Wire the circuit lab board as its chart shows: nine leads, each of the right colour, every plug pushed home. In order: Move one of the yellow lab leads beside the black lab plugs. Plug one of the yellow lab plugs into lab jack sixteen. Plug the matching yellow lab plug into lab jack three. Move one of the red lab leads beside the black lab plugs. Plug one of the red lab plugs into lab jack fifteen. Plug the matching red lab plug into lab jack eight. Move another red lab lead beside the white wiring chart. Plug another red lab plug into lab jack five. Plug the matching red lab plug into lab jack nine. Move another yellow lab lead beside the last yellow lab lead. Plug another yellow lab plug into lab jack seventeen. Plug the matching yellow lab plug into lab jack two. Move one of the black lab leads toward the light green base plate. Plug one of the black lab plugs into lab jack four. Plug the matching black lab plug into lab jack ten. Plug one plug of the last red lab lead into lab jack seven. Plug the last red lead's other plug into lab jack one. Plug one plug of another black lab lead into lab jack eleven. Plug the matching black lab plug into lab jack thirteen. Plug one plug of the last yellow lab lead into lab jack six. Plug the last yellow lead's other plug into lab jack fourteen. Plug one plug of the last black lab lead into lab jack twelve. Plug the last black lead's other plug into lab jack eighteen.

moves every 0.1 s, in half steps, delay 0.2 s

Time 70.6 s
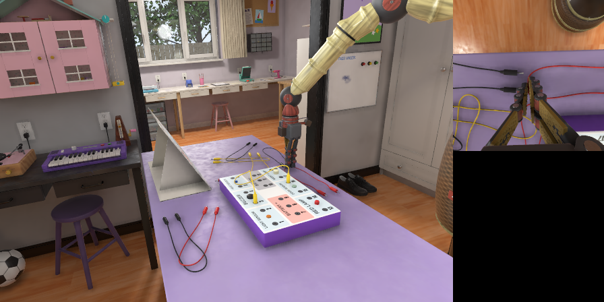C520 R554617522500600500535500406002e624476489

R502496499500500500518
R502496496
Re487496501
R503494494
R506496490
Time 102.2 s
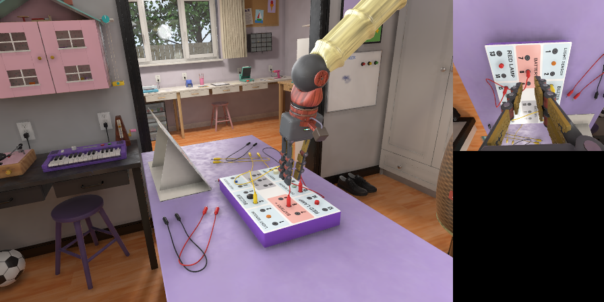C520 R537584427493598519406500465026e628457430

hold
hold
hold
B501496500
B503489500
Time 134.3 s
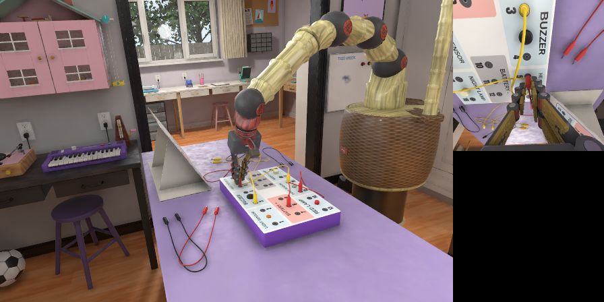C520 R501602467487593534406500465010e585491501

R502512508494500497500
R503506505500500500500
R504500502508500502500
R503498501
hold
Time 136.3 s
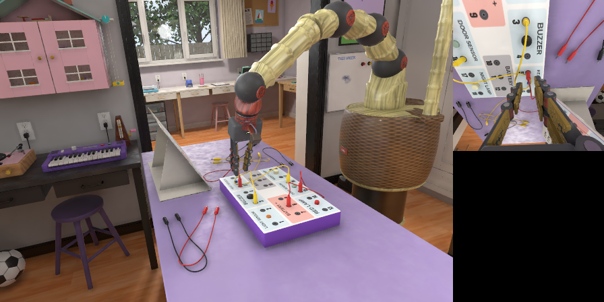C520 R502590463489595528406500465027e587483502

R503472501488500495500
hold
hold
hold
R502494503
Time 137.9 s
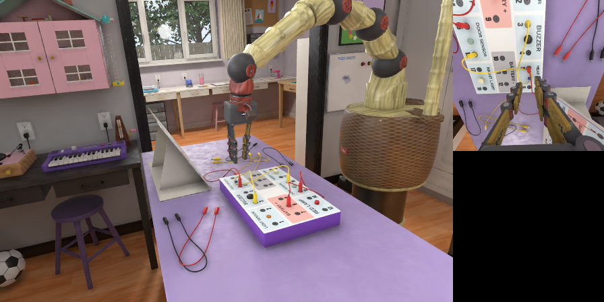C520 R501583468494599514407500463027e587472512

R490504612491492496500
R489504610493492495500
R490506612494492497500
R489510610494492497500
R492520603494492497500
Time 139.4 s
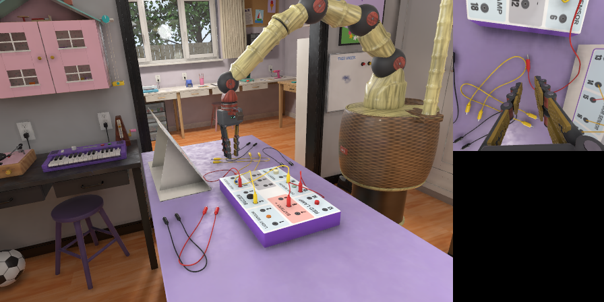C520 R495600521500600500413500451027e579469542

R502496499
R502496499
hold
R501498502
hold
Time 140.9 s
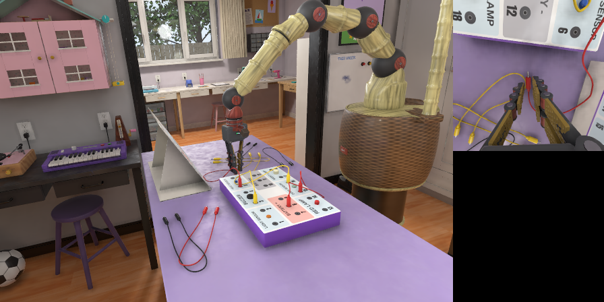C520 R499615513500600500413500450018e576478536

hold
hold
hold
hold
R502498503
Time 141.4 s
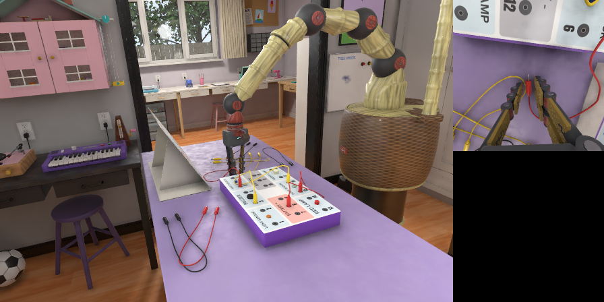C520 R500619512500600500413500450030e575480536

hold
hold
R499498507
R496498514
R496498516
R495498515
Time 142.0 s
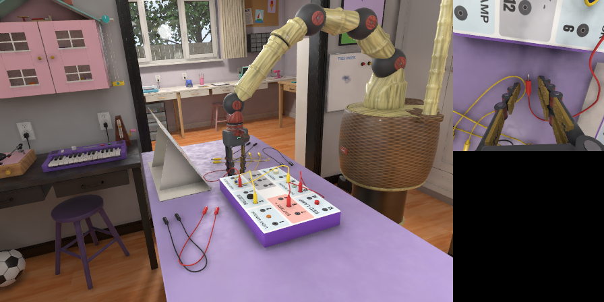C520 R499619513500600500413500450041e575480536

R497500511
hold
hold
R500500504501500502469
hold
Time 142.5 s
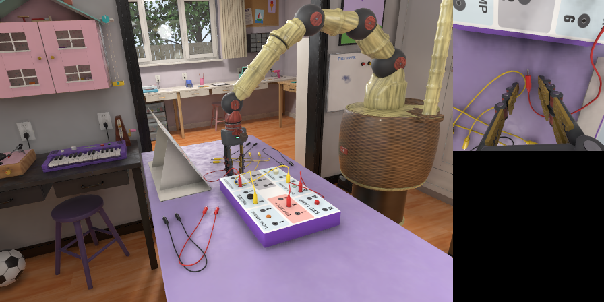C520 R498619515500600500413500450042e575480538

hold
hold
hold
hold
hold
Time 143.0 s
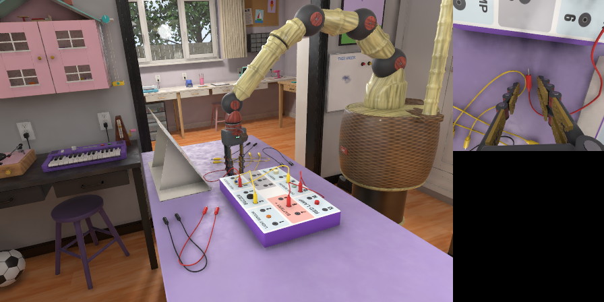C520 R498619515501600500413501451035e574480538

hold
hold
R503496501498500501497
hold
hold
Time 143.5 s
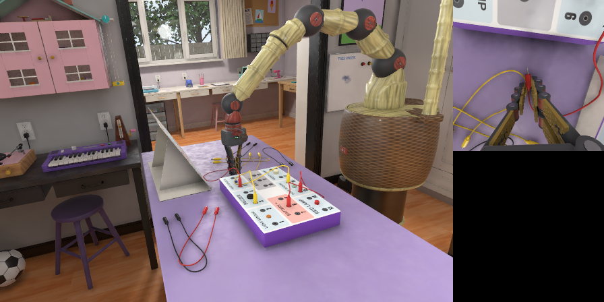C520 R498619515500600500413500450012e574481538

hold
hold
R501498502
R501500502
hold
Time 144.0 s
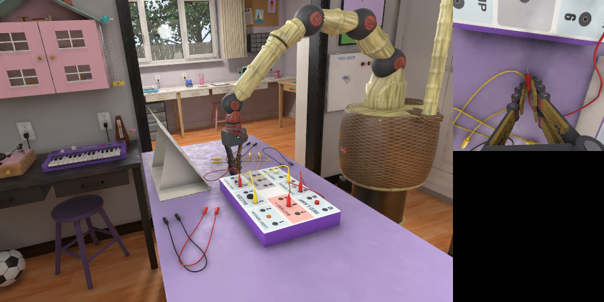C520 R498619515500600500413500450011e575480538

hold
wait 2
R501472502
R501442502501500502500
R500418496511502507500
R503422489522506510500
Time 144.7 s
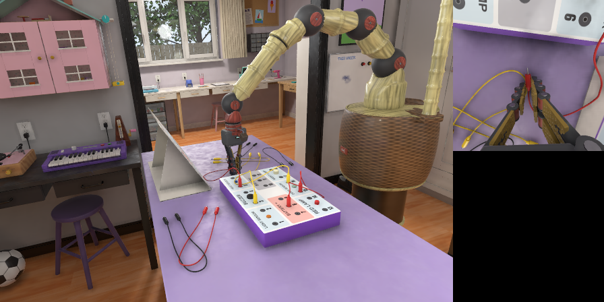C520 R498618515500600500413500450011e575480538

R501448481532510516500
R497478479540512518500
R496492477544512521500
R495494475544512521500
R502504467540512518500
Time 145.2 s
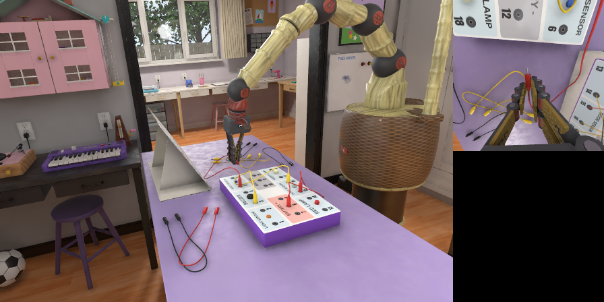C520 R498603512490597522410500456011e582472529

R509516458536510514500
R514526460524506509500
R513528467
R510516485
hold
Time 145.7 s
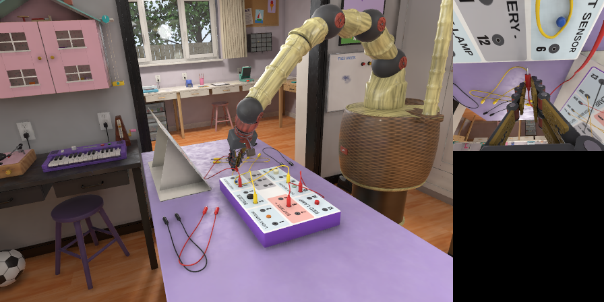C520 R498606502481583553406501465011e583485511

R501496502
hold
hold
R503498498
R503498494
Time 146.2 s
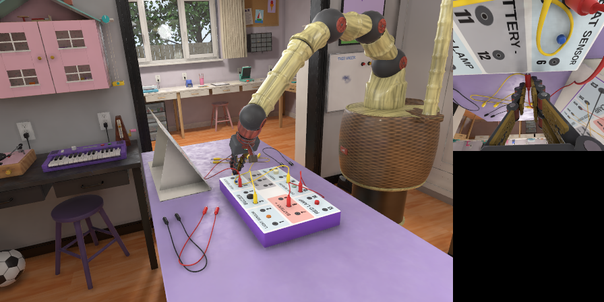C520 R499609500480582553406500465011e583488509

R506490490497500499500
R506478490495500499500
R506470490490500499500
R507470489486502496500
R509474488485500495500
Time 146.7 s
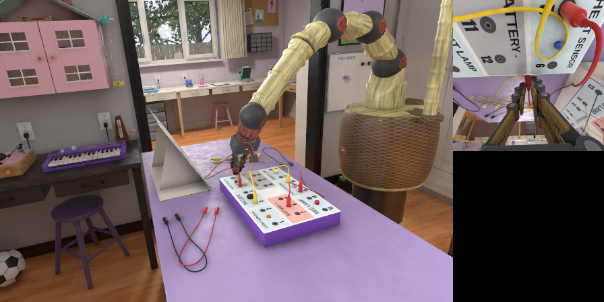C520 R500607498480583552407500464011e584487509

R507478484483500494500
R507484484483500494500
R507486484485500495494
R505490493490500494494
R502490503494502497494
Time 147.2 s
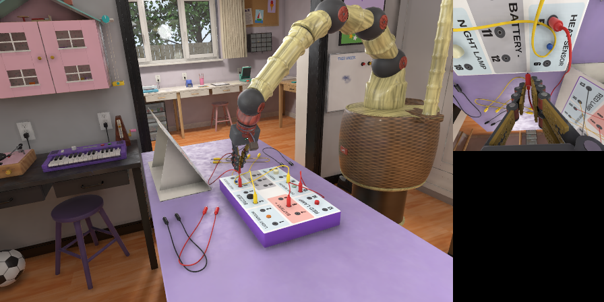C520 R501602494484590540406499465012e586479513

R501472506
R503446505500500500500
R503420501501498502500
R505412497
R519422473502488499500
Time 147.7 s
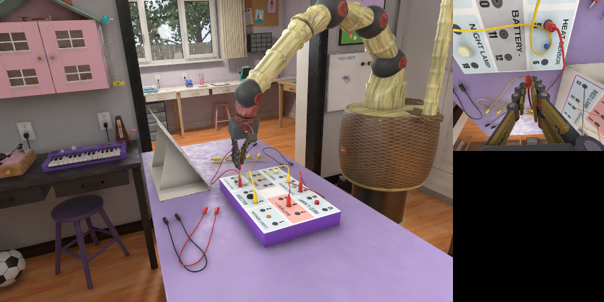C520 R501596493487592536406500465011e587475515

R536442443502474499500
R549466417502462499500
R557484403500458500500
R560494399500456500500
R558494400498456501500
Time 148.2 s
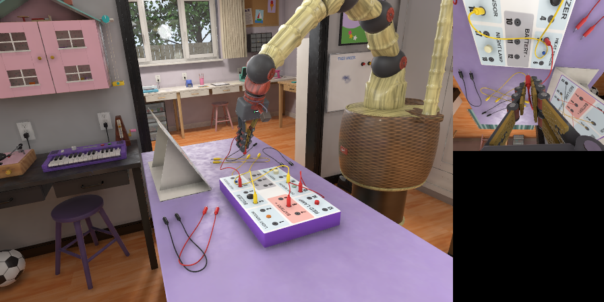C520 R508579481480592533414500449011e596463513

R558492400497456499500
R559492402499454498500
R556506408499458498500
R550524418497464499500
R534548446498476501500
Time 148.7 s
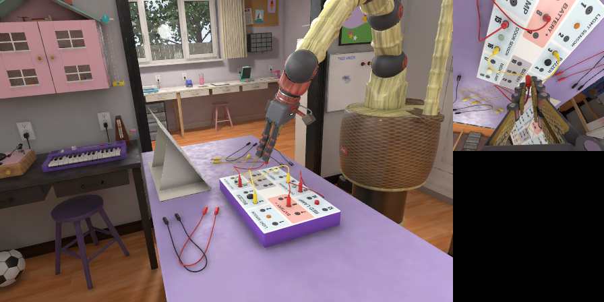C520 R524578454468592523442500418011e609460504

R515566478500488500500
R503568498
R500554504
R503530505
R505510504498500501500
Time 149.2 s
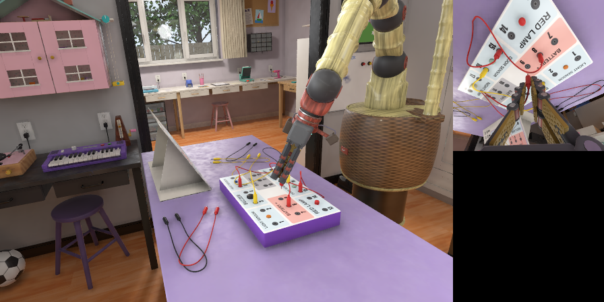C520 R531592441465592517459501409011e610467496

hold
hold
hold
R499498503
hold
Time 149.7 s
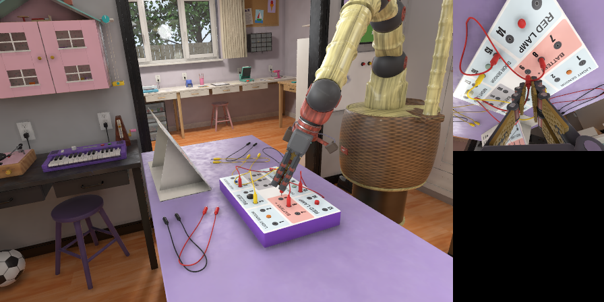C520 R531596441464592516459500409011e610469495

R500496504
hold
hold
hold
R499500503497500495500
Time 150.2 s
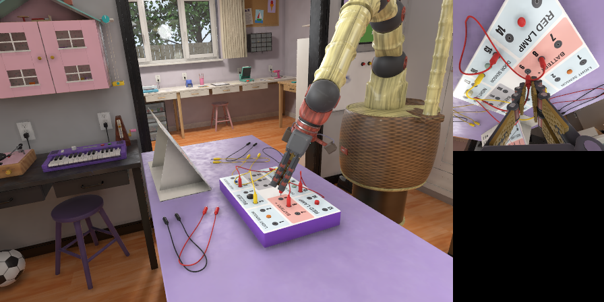C520 R531597442465592516458500409011e609469496

R498502504495500491500
R498502504496500493500
R501502502
R502502503
R502504503
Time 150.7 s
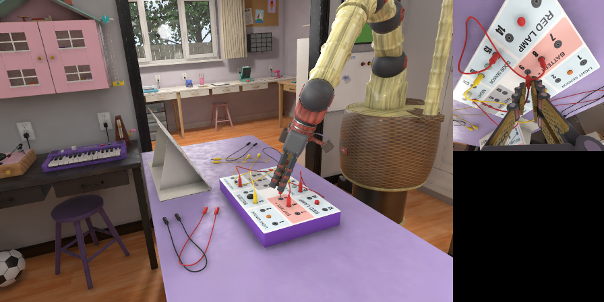C520 R530598442469594514458500409011e608470496

R502506503
R502506503
hold
hold
R500500504
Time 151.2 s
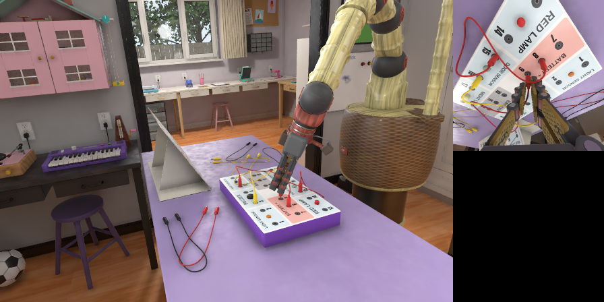C520 R530600442469594514458500409011e607471496

hold
R502500503
R502506503
R502512503
R502518503
R502518503
